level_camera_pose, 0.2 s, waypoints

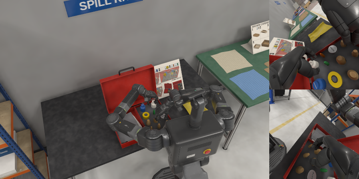R 133 1335 992, 0 100 0, -92 0 -38, 36, tips 15 21 124, 24 72 125, 6 72 125, -10 40 66, -22 39 60. L 69 1333 1148, 0 100 0, -92 0 -38, 35, tips 15 -22 125, 24 -72 125, 6 -72 125, -10 -40 66, -22 -39 59. Base. Camera 1484, -4 71 70, 100 5 0
R533834498500600500408500462036t500500500i500500500m500500500r500500500l500500500 L517833537500600500408500462035t500500500i500500500m500500500r500500500l500500500 B500500500

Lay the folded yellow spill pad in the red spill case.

Ri500501500r500500499l500500499 L517833537499600500407499462036i500501500m500501501 B505438500
